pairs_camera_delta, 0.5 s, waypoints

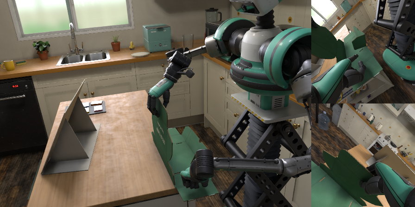R 20 39 1059, 6 93 37, -92 20 -34, 0, tips 16 47 122, 21 61 124, 3 58 125, -12 56 121, -28 59 110. L 147 307 904, 8 93 37, 17 35 -92, 0, tips 38 -83 86, 27 -142 99, 5 -41 64, -10 -38 58, -26 -36 55. Base. Camera 1516, -8 -92 -39

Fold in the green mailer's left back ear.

R: position x=+1 y=+4 z=+2 rotation rx=+0.3 ry=+0.3 rz=-0.4 thumb thumb_x=+1 thumb_y=+17 thumb_z=-8 index index_x=-1 index_y=-8 index_z=-3 middle middle_x=+1 middle_y=-11 middle_z=-5 ring ring_x=+0 ring_y=-2 ring_z=-1 little little_x=+0 little_y=+0 little_z=+0 | L: position x=-93 y=+26 z=-52 rotation rx=-2.8 ry=+5.7 rz=+2.2 thumb thumb_x=+0 thumb_y=+0 thumb_z=+0 index index_x=+0 index_y=+0 index_z=+0 middle middle_x=+0 middle_y=+0 middle_z=+0 ring ring_x=+0 ring_y=+0 ring_z=+0 little little_x=+0 little_y=+0 little_z=+0 | base forward=+0 left=+0 turn_left=+0.0
